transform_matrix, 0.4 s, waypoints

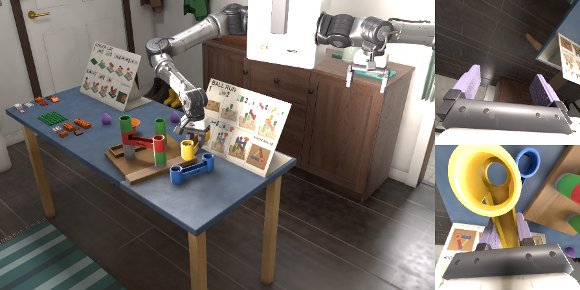R 528 -138 150, 0 1 -100, 13 -99 -1, 32. L 354 405 420, 0 0 -100, 0 -100 0, 94. Base. Camera 1674 603 915, -76 -43 -50, -49 87 -1
right matrix: 0.992 0.126 0.002 0.528 0.126 -0.992 0.007 -0.138 0.003 -0.007 -1.000 0.150; gripper: 0.032
left matrix: 1.000 0.001 0.001 0.354 0.001 -1.000 -0.001 0.405 0.001 0.001 -1.000 0.420; gripper: 0.094
base: 0.000 0.000 0.000

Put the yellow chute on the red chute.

right matrix: 0.872 0.489 -0.001 0.509 0.489 -0.872 0.002 -0.271 0.000 -0.002 -1.000 0.191; gripper: 0.022
left matrix: 1.000 0.001 0.000 0.354 0.001 -1.000 0.000 0.405 0.000 0.000 -1.000 0.420
